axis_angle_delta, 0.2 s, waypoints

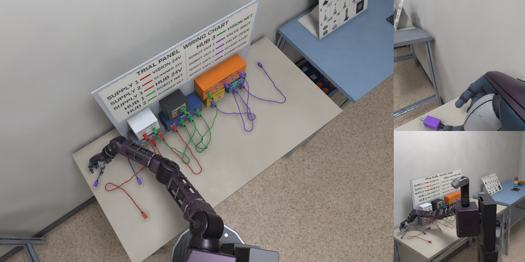R 617 -337 54, 6 67 -74, 100 -10 0, 18, tips 13 18 105, 13 60 105, 5 37 62, -8 34 55, -17 33 50. Base. Camera 85 -105 1322, 7 -38 -92, -99 -16 -1

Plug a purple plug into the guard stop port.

position: 0.3 2.4 -1.8; rotation: -0.89 0.25 -0.39 0.9; gripper: 1.7; thumb: 0.0 0.0 0.0; index: 0.0 0.0 0.0; middle: 0.0 0.0 -0.1; ring: 0.0 0.0 0.0; little: 0.0 0.0 -0.1
base: 0.0 0.0 0.0
